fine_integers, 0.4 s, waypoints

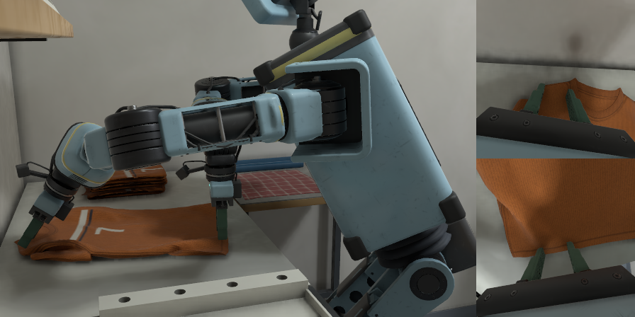R 284 151 827, -1 0 -100, 32 -95 0, 44. L 685 285 830, 55 18 -82, 31 -95 0, 42. Base. Camera -9 1208 1251, 23 -95 -23, -97 -23 -1
28428,15093,82719,-30985,-5093,77,4372,68495,28524,83028,-28706,-4631,-9101,4218,0,0,0

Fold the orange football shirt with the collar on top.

28771,15380,81319,-30988,-5037,70,4372,68782,28181,81628,-28775,-4441,-9115,4218,-23,-29,1
